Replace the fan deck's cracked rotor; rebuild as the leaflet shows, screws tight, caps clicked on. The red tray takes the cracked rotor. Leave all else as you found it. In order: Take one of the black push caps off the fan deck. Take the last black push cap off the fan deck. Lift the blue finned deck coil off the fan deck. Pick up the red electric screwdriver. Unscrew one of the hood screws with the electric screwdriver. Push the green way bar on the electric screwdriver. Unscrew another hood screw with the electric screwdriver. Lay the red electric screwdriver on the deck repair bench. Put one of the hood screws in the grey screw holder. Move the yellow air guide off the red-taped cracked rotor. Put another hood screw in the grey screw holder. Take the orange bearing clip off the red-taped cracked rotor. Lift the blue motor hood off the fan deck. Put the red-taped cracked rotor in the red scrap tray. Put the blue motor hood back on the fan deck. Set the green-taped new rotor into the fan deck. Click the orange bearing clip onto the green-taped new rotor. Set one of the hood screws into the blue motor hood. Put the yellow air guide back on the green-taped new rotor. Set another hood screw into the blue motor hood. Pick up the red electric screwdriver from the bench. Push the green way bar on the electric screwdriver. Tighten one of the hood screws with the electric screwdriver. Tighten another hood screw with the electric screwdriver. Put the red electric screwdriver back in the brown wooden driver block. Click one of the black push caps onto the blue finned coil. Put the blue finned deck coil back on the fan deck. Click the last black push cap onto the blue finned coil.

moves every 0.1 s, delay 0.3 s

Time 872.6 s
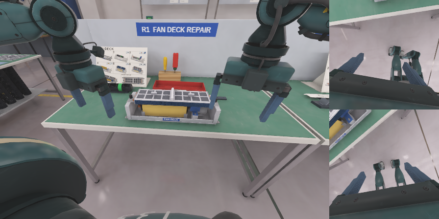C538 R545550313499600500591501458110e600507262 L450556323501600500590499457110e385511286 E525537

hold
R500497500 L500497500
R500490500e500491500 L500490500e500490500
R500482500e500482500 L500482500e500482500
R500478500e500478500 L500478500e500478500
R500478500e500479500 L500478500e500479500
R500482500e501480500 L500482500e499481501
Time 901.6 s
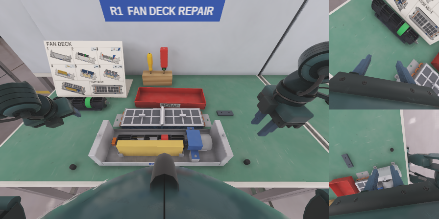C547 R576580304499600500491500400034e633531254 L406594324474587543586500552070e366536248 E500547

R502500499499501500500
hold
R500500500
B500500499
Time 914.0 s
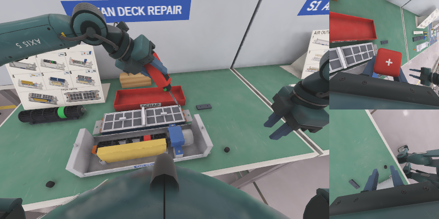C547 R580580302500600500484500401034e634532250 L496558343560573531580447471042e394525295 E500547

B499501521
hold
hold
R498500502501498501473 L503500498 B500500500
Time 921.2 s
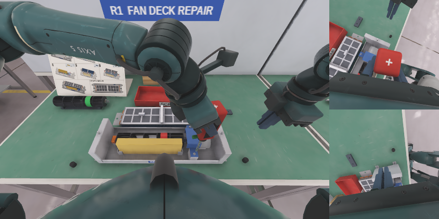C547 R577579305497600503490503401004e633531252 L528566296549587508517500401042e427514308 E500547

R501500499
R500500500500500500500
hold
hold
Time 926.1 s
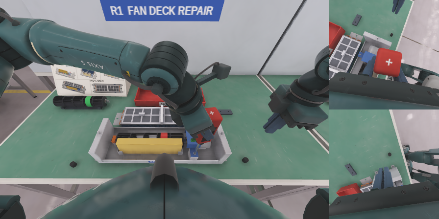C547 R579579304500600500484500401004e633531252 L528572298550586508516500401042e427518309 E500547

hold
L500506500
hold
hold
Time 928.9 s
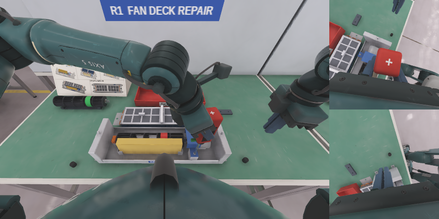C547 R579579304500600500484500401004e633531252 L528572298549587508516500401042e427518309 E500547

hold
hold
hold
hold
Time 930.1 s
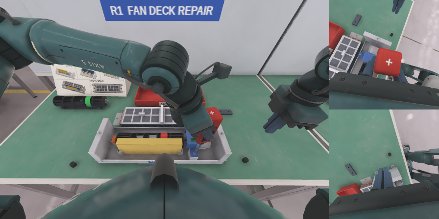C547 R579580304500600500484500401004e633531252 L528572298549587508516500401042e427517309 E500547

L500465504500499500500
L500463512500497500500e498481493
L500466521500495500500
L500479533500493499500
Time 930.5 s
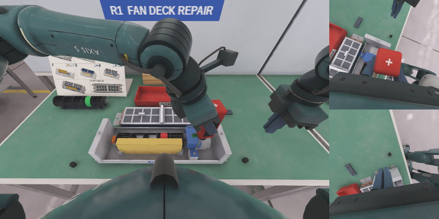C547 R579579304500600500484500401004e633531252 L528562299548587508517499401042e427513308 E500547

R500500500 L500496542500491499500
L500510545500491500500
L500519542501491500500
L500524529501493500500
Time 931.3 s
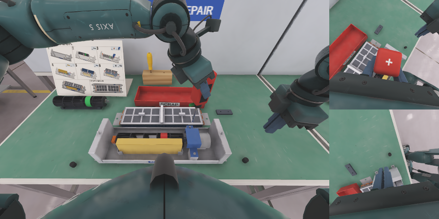C547 R579579304500600500484500401004e633531252 L528563326546587518536500407042e428516309 E500547

L500501499
hold
hold
hold
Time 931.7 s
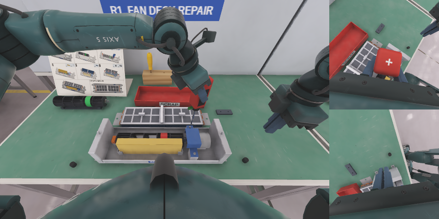C547 R579579304500600500484500401004e633531252 L528566326546587518537500407042e428518309 E500547

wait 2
L499502501501500499500
L499505502e499501500
L499509502e498502500
L499511502500499499500e499505501
L499512501e498506501
L500510501e499504501
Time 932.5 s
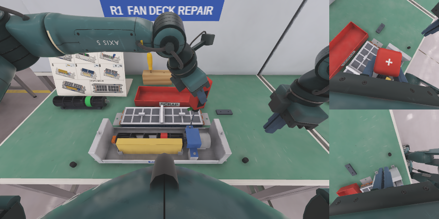C547 R579579304500600500484500401004e633531252 L528568327546587518536500407042e427518309 E500547

L500509500
L500507500
L500507500
hold
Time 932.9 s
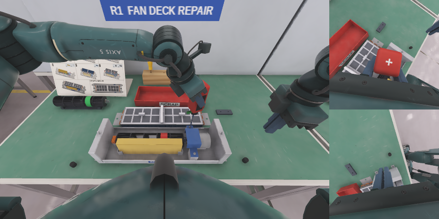C547 R579580304500600500484500401004e633531252 L528573327547586519537500407042e427521310 E500547

hold
hold
hold
hold
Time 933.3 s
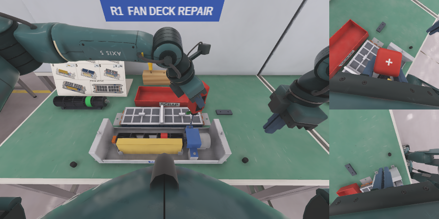C547 R579580304500600500484500401004e633532252 L528573327547586519537500407042e427521310 E500547

hold
hold
hold
hold
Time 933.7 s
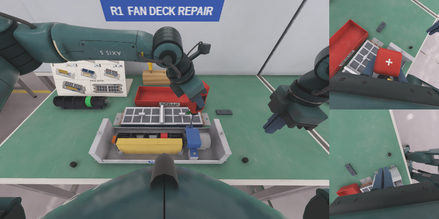C547 R579580304500600500484500401004e633532252 L528573327547586519537500407042e427521310 E500547

hold
hold
L501507501500500500500
hold
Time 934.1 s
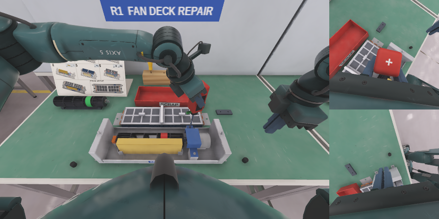C547 R579580304500600500484500401004e633532252 L528573327547586519537500407042e427521310 E500547

hold
hold
hold
hold
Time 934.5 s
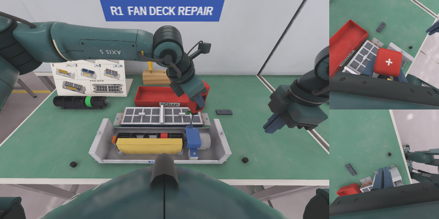C547 R579580304500600500484500401004e633531252 L528573327547586519537500407042e427521310 E500547

hold
L500508501
hold
hold
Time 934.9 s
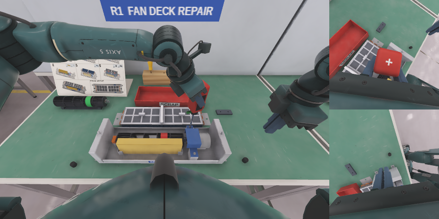C547 R579580304500600500484500401004e633532252 L528572327547586519537500407042e427521310 E500547

L501508500
hold
hold
hold
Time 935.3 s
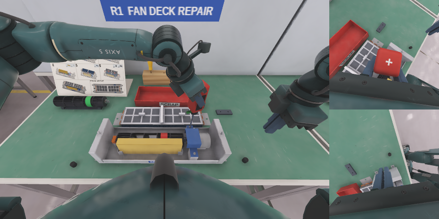C547 R579580304500600500484500401004e633532252 L528572327547586519537500407042e427520310 E500547

hold
hold
hold
L500508501
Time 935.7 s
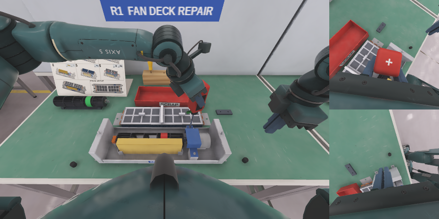C547 R579580304500600500484500401004e633531252 L528572327547586519537500407042e427520310 E500547

hold
hold
hold
hold
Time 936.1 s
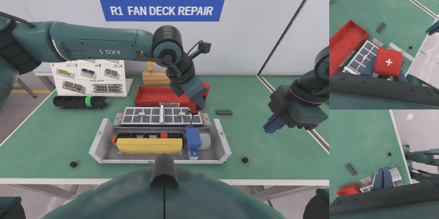C547 R579580304500600500484500401004e633531252 L528572327547586519537500407042e427521310 E500547

hold
L501506500
hold
hold
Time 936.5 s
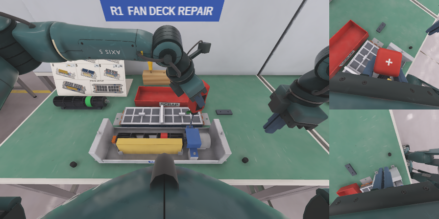C547 R579580304500600500484500401004e633531252 L528572327547586519537500407042e427521310 E500547

hold
L500506501
hold
hold
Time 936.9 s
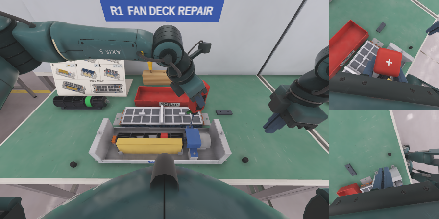C547 R579580304500600500484500401004e633531252 L528572327547586519537500407042e427520310 E500547

hold
hold
hold
hold
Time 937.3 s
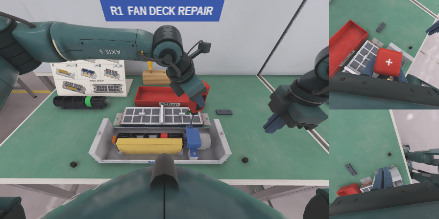C547 R579580304500600500484500401004e633531252 L528572327547586519537500407042e427521310 E500547

L500505500
hold
hold
hold
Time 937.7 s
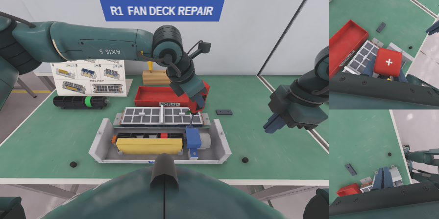C547 R579580304500600500484500401004e633531252 L528572327547586519537500407042e427521310 E500547

hold
hold
hold
hold
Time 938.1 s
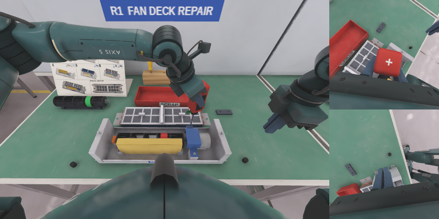C547 R579580304500600500484500401004e633531252 L528572327547586519537500407042e427521310 E500547

hold
hold
hold
hold
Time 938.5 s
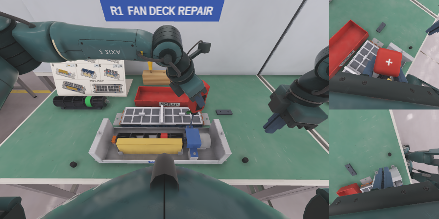C547 R579580304500600500484500401004e633531252 L528572327547586519537500407042e427521310 E500547

hold
hold
hold
hold
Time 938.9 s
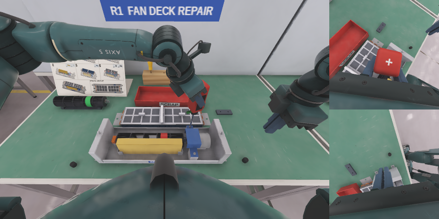C547 R579580304500600500484500401004e633531252 L528572327547586519537500407042e427521310 E500547

hold
hold
hold
hold
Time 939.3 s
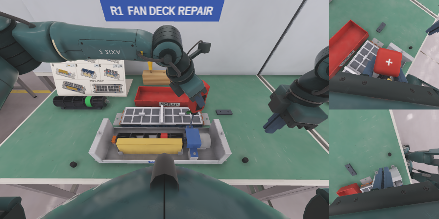C547 R579580304500600500484500401004e633531252 L528572327547586519537500407042e427521310 E500547

hold
hold
hold
hold
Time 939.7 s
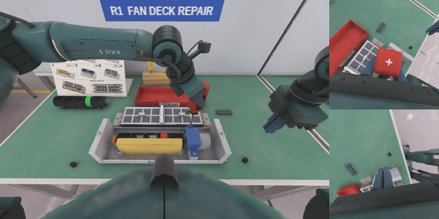C547 R579580304500600500484500401004e633531252 L528572327547586519537500407042e427521310 E500547

hold
hold
hold
hold
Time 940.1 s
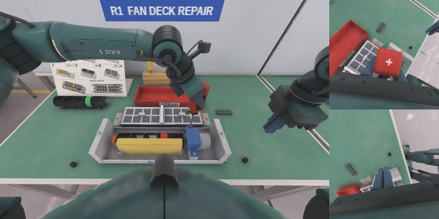C547 R579580304500600500484500401004e633531252 L528572327547586519537500407042e427521310 E500547

hold
hold
hold
hold
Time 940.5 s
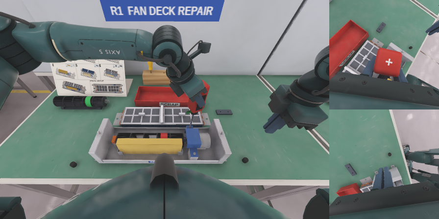C547 R579580304500600500484500401004e633531252 L528572327547586519537500407042e427521310 E500547

hold
hold
hold
hold
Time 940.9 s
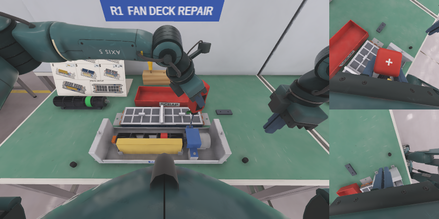C547 R579580304500600500484500401004e633531252 L528572327547586519537500407042e427521310 E500547

hold
hold
hold
hold
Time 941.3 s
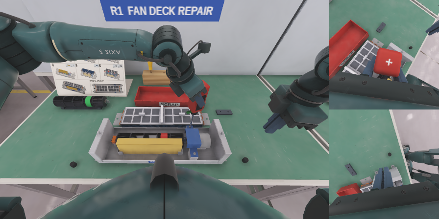C547 R579580304500600500484500401004e633531252 L528572327547586519537500407042e427521310 E500547

hold
hold
hold
hold
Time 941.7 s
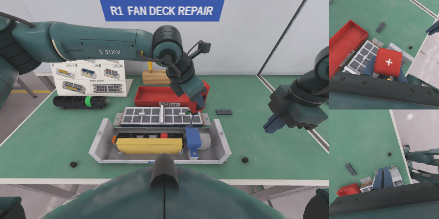C547 R579580304500600500484500401004e633531252 L528572327547586519537500407042e427521310 E500547

hold
hold
hold
hold
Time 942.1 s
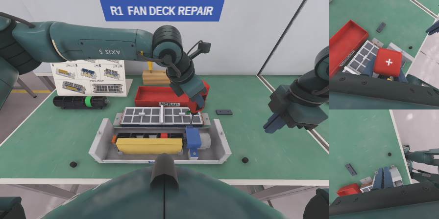C547 R579580304500600500484500401004e633531252 L528572327547586519537500407042e427521310 E500547

hold
hold
hold
hold
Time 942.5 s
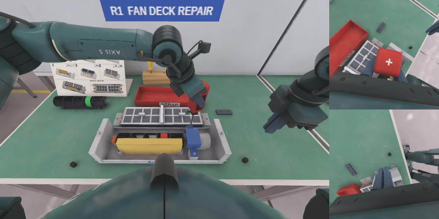C547 R579580304500600500484500401004e633531252 L528572327547586519537500407042e427521310 E500547

hold
R498501502500503500519 L500502500
R494503503500507500500 L500499500
R487505506500512499500 L500493500
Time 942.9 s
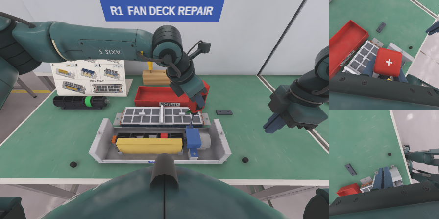C547 R579580304500600500484500401004e633531252 L528572327547586519537500407042e427521310 E500547

R481506508499517499500 L499485500
R476507510499522499500 L494476499498497501500
R472509512499526499500 L486471498495491501500
R470510513499528499500e483487535 L473476497492484503500
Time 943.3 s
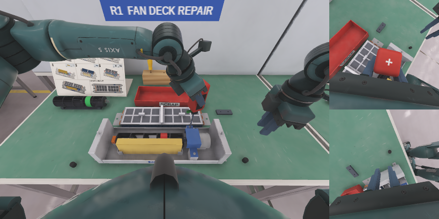C547 R574581306501600499467499406023e631529258 L527570327547586519537500407042e426519309 E500547

R469511514500530499500 L463485495488479504500
R469510514500530498500 L459494494486476505500e478489489
R468511513499529499500 L458501494486474506500e478489488
R468511514500530499500 L457505494486474506500e477493488
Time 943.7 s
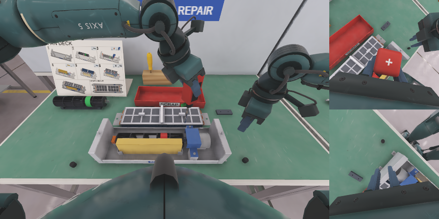C547 R561586312502600497431499428023e624524274 L517560326539590518557491418042e420513306 E500547

R469511514500530499500 L457506494486474505500e476498488
R469512514499530499500 L457508494486474505500e476500488
R468513514499530499500 L457509494486474505500e476503488
R469513514500529499500 L457510493486474504500e475504486
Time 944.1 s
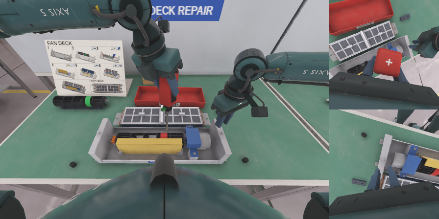C547 R547590317502600494406500465023e613522288 L498561323525596511585483449042e410510300 E500547

R470514513500528499500 L457510493485474503500e473506484
R474513511500525499500 L458509493485474502500e472508482
R479512509500520499500 L458509493486474501500e471510480
R486510506500513500500 L458508493487474499500e469513476
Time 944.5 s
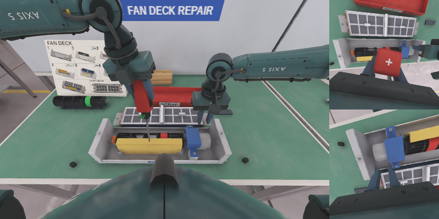C547 R533596323501600492400502508023e600523299 L479565320517598498598482491042e399512294 E500547

R492509503500507500500 L458508493487474497500e468515472
L459509494487474495500e468517468
L459508494488474494500e469519464
R500500500 L459508495489474493500e472518461
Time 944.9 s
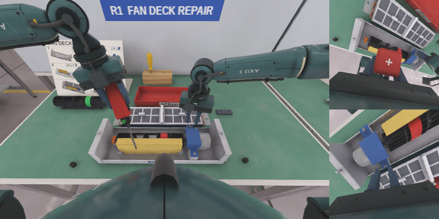C547 R526601326500600491405503530023e593525304 L461569317522597486593484533042e385518283 E500547

L460508495490474492500
L460507497491474490500
L460507497492474489500
L462507497493474488500
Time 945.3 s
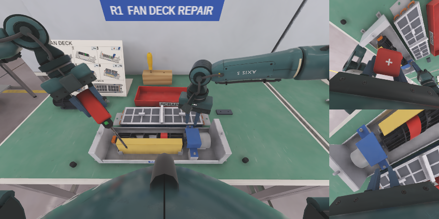C547 R526601326500600491405503530023e593525304 L443573314539590482570484570042e373526266 E500547

L462506498494474487500
L462507499495475486500
L461508499495475486500
L461512499495475486500
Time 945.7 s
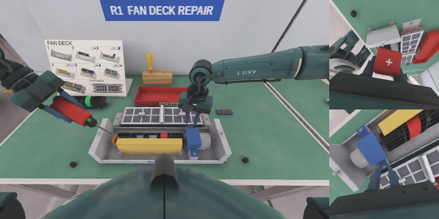C547 R526601326500600491405503530023e593525304 L424577313562578495528483594042e366535246 E500547

L461516499496475486500
L461521500496475487500e503510471
L461527500496476487500e504510475
L465535500496478488500
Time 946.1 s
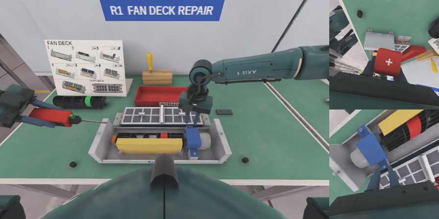C547 R526601326500600491405503530023e593525304 L409582312574565514492487599042e366540229 E500547

L471541500497482490500
L479545500497487493500
L485546501498491496500e497495517
L492541500499495499500e496491524
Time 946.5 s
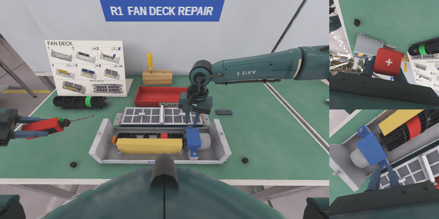C547 R526602326500600491405503530023e593525304 L393600312576552538457498590042e367543222 E500547

L497535500
L499524500
L499516500
L500510500
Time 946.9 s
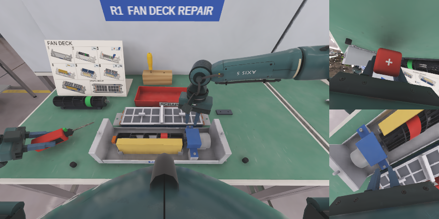C547 R526602326500600491405503530023e593525304 L390616312575551542451500587042e365541232 E500547

L501506500
L501506500
hold
L501506499502500498500
